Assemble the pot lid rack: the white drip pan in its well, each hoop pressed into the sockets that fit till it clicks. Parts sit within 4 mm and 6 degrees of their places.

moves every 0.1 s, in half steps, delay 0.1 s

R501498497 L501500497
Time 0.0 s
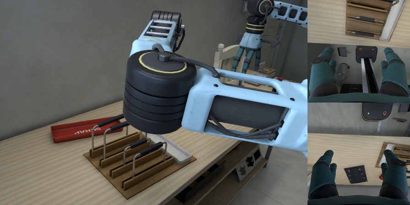C524 R593561479500600500436500423112t519434631i519566631m481566631r481434631e669518483 L512573407500600500564500577112t519566631i519434631m481434631r481566631e508528331

B500499503
B500496510
B501491519
R502500499 L502498499 B501487530
B501483540
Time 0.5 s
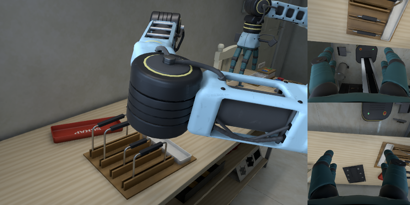C524 R590561479500600500439500421112t519434631i519566631m481566631r481434631e666518485 L512573404500600500561500579112t519566631i519434631m481434631r481566631e510528329

B502479549
B503475557
B503472564
B503470571
B504467576
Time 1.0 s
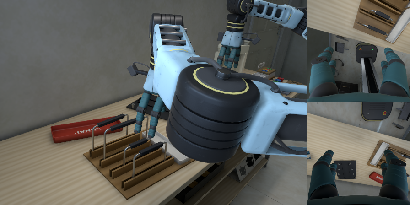C524 R574561480500600500455500411112t519434631i519566631m481566631r481434631e649518500 L512573391500600500545500589112t519566631i519434631m481434631r481566631e524528318

B504465581
B504464584
B504464586
B505463586
B505463585
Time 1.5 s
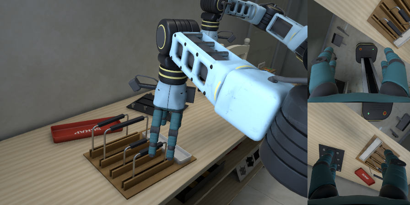C524 R551561475500600500483500401112t519434631i519566631m481566631r481434631e618518516 L518573372500600500517500599112t519566631i519434631m481434631r481566631e549528306

B505464583
B504466580
B504468576
B503470571
B503473564
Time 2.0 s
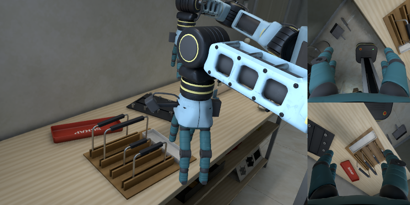C524 R530561464500600500512500401112t519434631i519566631m481566631r481434631e582518522 L527573356500600500488500599112t519566631i519434631m481434631r481566631e577528301

B502476556
B502479547
B501483538
B501488529
B500492519
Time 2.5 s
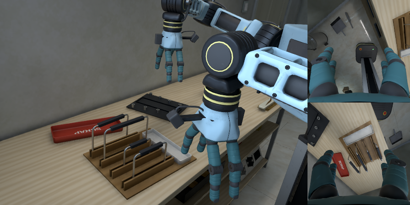C524 R519561455500600500529500404112t519434631i519566631m481566631r481434631e559518520 L536573348500600500471500596112t519566631i519434631m481434631r481566631e596528303

hold
hold
hold
hold
hold
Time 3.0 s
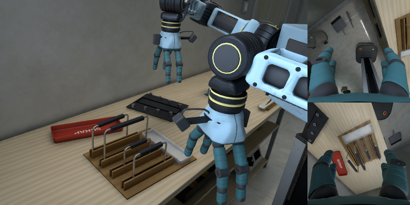C524 R519561453500600500531500405112t519434631i519566631m481566631r481434631e555518520 L537573347500600500469500595112t519566631i519434631m481434631r481566631e599528303

hold
R505504502500492500500t500511500i500490500m500490500r500510500
R507510501500484500500t500512500i500488500m500488500r500512500
R510516502500474500500t500511500i500489500m500489500r500511500
R512522503500466500500t500502500i500496501m500496501r500504501
R514528507500460500500t500514501i500478501m500478501r500522501
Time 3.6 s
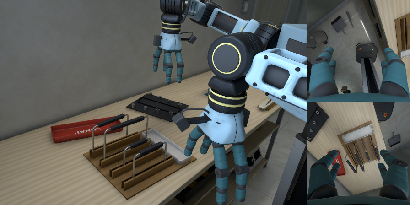C524 R519562454500600500537500407094t519445631i519555632m481555632r481445632e555519520 L537573347500600500469500595112t519566631i519434631m481434631r481566631e599528303

R515532508500454500500t500505501i500493501m500493501r500507501
R516534510500450500500t500518500i500473499m500473499r500527499
R516534510500448500500t500495499i500508498m500508498r500492498
R514534511500448500500
R512534512500450500500
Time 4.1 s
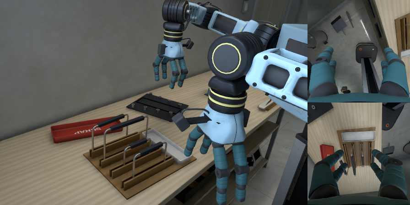C524 R521569455500600500564500423062t519459632i519537633m481537633r481463633e557522523 L537573347500600500469500595112t519566631i519434631m481434631r481566631e599528303

R510534513500450500500
R509534514500450500500
R507534514500448500500
R505534515500448500500
R503534516500448500500
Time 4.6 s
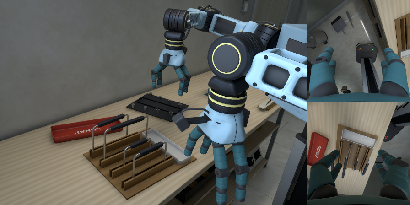C524 R523576458500600500587500450087t519449631i519551631m481551631r481449631e559525525 L537573347500600500469500595112t519566631i519434631m481434631r481566631e599528303

R503536516500450500500
R501536517500450500500
R501536515500450500500
R498534514499450503500
R498534514499448503500
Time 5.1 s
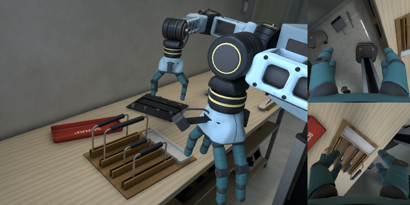C524 R523583461501600500599499484087t519449631i519552631m481552631r481448631e561528527 L537573347500600500469500595112t519566631i519434631m481434631r481566631e599528303

R496534515501448502500
R496534515500448500500
R496534515500450500500e505502502
R495534513500450500500
R495536513500450500500
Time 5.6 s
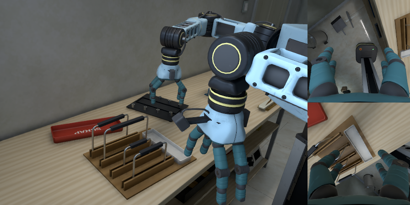C524 R522590464500600500598500519087t519449631i519552631m481552631r481448631e563530528 L537573347500600500469500595112t519566631i519434631m481434631r481566631e599528303

R495540513500448500500
R495550513500448500500
R493562512501450502500
R494584511499458503500
R495604509499468503500
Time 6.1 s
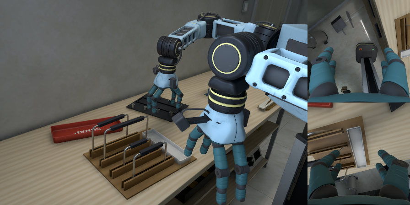C524 R520599467501600500585499552087t519449631i519552631m481552631r481448631e563532529 L537573347500600500469500595112t519566631i519434631m481434631r481566631e599528303

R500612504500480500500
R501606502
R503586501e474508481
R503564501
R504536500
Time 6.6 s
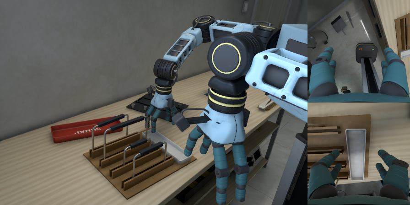C524 R519620468501600500576499565087t519449631i519552631m481552631r481448631e559535526 L537573347500600500469500595112t519566631i519434631m481434631r481566631e599528303

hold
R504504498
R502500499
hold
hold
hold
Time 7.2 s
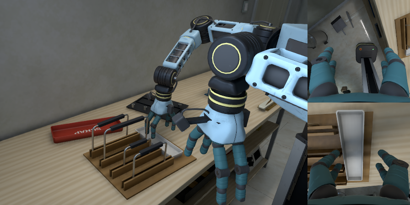C524 R519625468501600500577499564087t519449631i519552631m481552631r481448631e558535524 L537573347500600500469500595112t519566631i519434631m481434631r481566631e599528303

hold
R504498500
hold
hold
R502498499
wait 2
R495498494
R488498488499500503500
R485498487
R486500489
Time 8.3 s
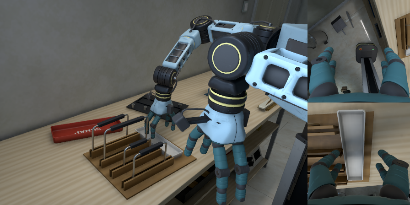C524 R519624467500600500576500564087t519449631i519552631m481552631r481448631e557535524 L537573347500600500469500595112t519566631i519434631m481434631r481566631e599528303

R492500493
R496498495
R499498498
hold
hold
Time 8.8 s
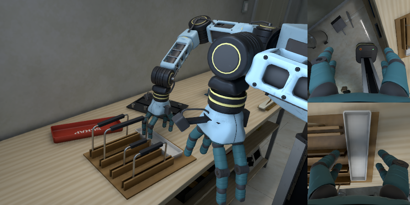C524 R516625466500600500577500564087t519449631i519552631m481552631r481448631e555535522 L537573347500600500469500595112t519566631i519434631m481434631r481566631e599528303

R501522497t500504500i500495500m500495500r500505500
R498542496
R498552496i500495500m500495500r500505500
R499546498t500504500i500495500m500495500r500505500
R502530499500500500500t500504500i500495500m500495500r500505500
Rt500504500i500495500m500495500r500505500
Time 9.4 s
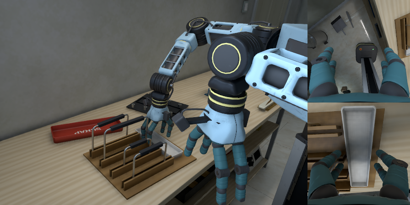C524 R516631465500600500577500564078t519453631i519547631m481547631r481453631e553537520 L537573347500600500469500595112t519566631i519434631m481434631r481566631e599528303

Rt500504500i500495500m500495500r500505500
Rt500504500i500495500m500495500r500505500
Rt500504500i500495500m500495500r500505500
Rt500504500i500495500m500495500r500505500
Rt500504500i500495500m500495500r500505500
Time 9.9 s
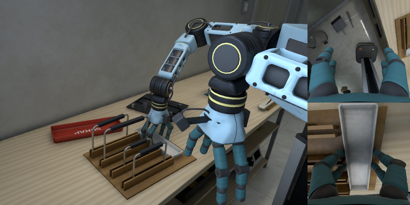C524 R516634465500600500577500564065t519459631i519540631m481540631r481460631e552538519 L537573347500600500469500595112t519566631i519434631m481434631r481566631e599528303

Rt500504500i500495500m500495500r500505500
Rt500505500i500499500m500500499r500500499
Rt500504499i500493499m500493499r500507499
Rt500509499i500485498m500484498r500516498
Rt500513497i500477495m500477496r500522496
R503488501t500513498i500478496
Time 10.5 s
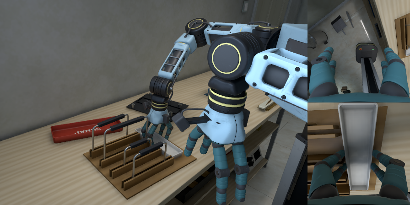C524 R516634465500600500577500564057t519463631i519536631m481536631r481463631e552538519 L537573347500600500469500595112t519566631i519434631m481434631r481566631e599528303

R503468501
R511444510
R525426526
R530426554500496500500
R521444592500490500500
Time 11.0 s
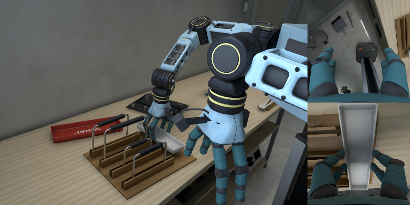C524 R518625467500600500577500564056t519464631i519536631m481536631r481464631e556536523 L537573347500600500469500595112t519566631i519434631m481434631r481566631e599528303

R504466622499484498500
R489482640501480497500
R483492647502480499500
R488498649502480499500
R496504650501480502500
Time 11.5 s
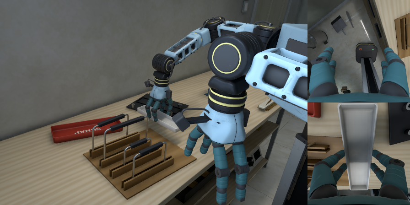C524 R517619492500600499569500573056t519464631i519536631m481536631r481464631e573536534 L537573347500600500469500595112t519566631i519434631m481434631r481566631e599528303

R503506651501480502500e564510519
R505508652501480502500e556512516
R507510651502482499500e540512510
R507512651502482499500
R506512650502482499500
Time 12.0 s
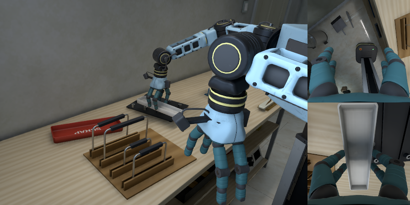C524 R517621522500600499559501581056t519464631i519536631m481536631r481464631e586537538 L537573347500600500469500595112t519566631i519434631m481434631r481566631e599528303

R506512641503482501500
R505514624503484501500
R506518597503488501500
R503524567503490501500
R503524539
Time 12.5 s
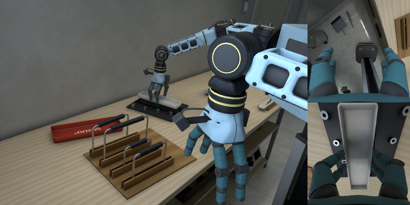C524 R518625548501600499549501587056t519464631i519536631m481536631r481464631e587538539 L537573347500600500469500595112t519566631i519434631m481434631r481566631e599528303

hold
hold
hold
hold
hold
R502498499
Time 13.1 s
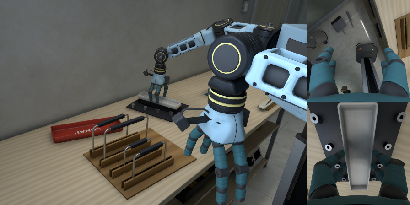C524 R518628551500600500548500588056t519464631i519536631m481536631r481464631e585537538 L537573347500600500469500595112t519566631i519434631m481434631r481566631e599528303

R502502499
R500512500498500501500
R500518500
R500520500
R501516497
R503512496
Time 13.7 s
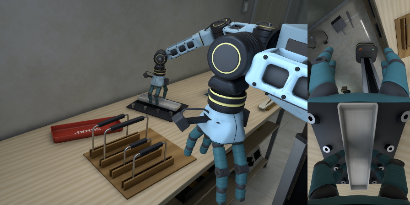C524 R517631551500600499548501588056t519464631i519536631m481536631r481464631e583537538 L537573347500600500469500595112t519566631i519434631m481434631r481566631e599528303

R504508498
R504510498
R502508499
hold
hold
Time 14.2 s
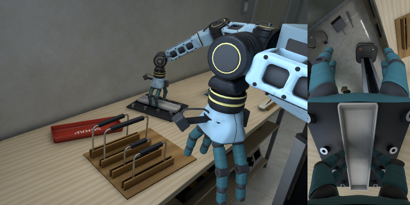C524 R517633551500600499548501588056t519464631i519536631m481536631r481464631e581538537 L537573347500600500469500595112t519566631i519434631m481434631r481566631e599528303

hold
R502502499t500509499i500484498m500484498r500516498
Rt500503500i500495500m500495500r500505500
Rt500499500i500501500m500501500r500499500
Rt500497500i500503500m500503500r500497500
Rt500495500i500505500m500505500r500495500
Rt500493500i500507500m500506500r500493500
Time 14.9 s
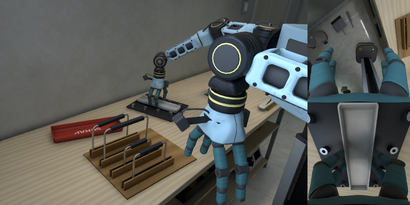C524 R517633551500600499548501588061t519461631i519538631m481538631r481462631e581538537 L537573347500600500469500595112t519566631i519434631m481434631r481566631e599528303

R504496498t500495500i500505500r500495500
Rt500498500m500503500
R504494498m500501500
R502490499
R502480499
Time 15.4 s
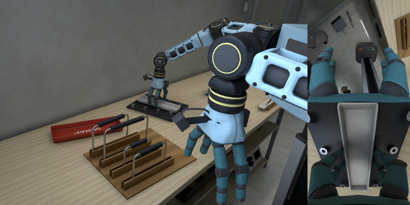C524 R517633551500600499548501588071t519456631i519543631m481543631r481456631e581538537 L537573347500600500469500595112t519566631i519434631m481434631r481566631e599528303

R502464499
R504450498
R504458498
hold
R502488499
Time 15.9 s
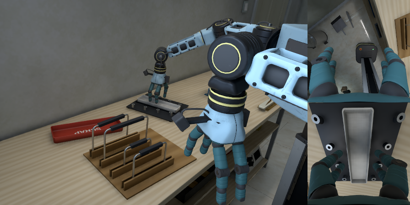C524 R517626551500600499548501588071t519456631i519544631m481543631r481456631e585537538 L537573347500600500469500595112t519566631i519434631m481434631r481566631e599528303

hold
hold
R502498499
R500496491500504500500t500512500i500488500m500488500r500512500
R498490477500510500500t500513500r500513500
R494484459498518501500t500512500i500488500m500488500r500512500
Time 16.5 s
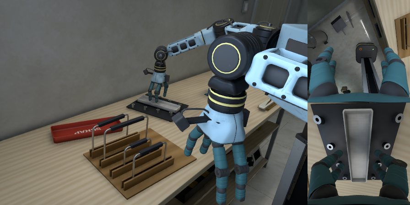C524 R517626551500600499548501588068t519458631i519542631m481542631r481458631e585537538 L537573347500600500469500595112t519566631i519434631m481434631r481566631e599528303

R490476441498528501500t500511500i500488500m500488500r500512500
R488470424496536502500t500503500i500496500m500496500r500504500
R489466410497542504500t500507499i500489498m500489498r500511498
R490462403497546504500t500501500i500498500m500498500r500501500
R490462399497548504500t500506499i500491498m500491498r500508498
